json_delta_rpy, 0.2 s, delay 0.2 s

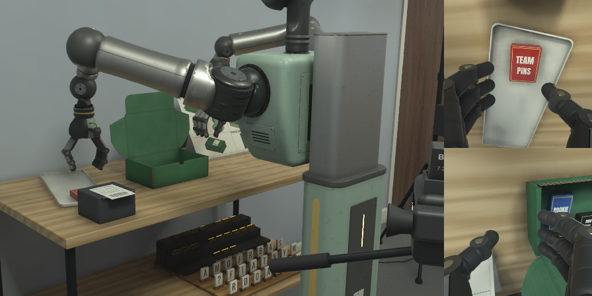R 574 -169 904, 1 18 -98, 0 98 18, 48, tips 0 -33 145, 23 32 147, 0 32 147, -23 32 147. L 586 324 868, 3 0 -100, 18 98 0, 58, tips 0 39 145, 23 -37 146, 0 -37 147, -23 -36 146. Base. Camera -892 1175 1302, 70 -68 -22, -69 -72 1

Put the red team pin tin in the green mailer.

{"left": {"position": {"x": -0.3, "y": 1.1, "z": -0.2}}}
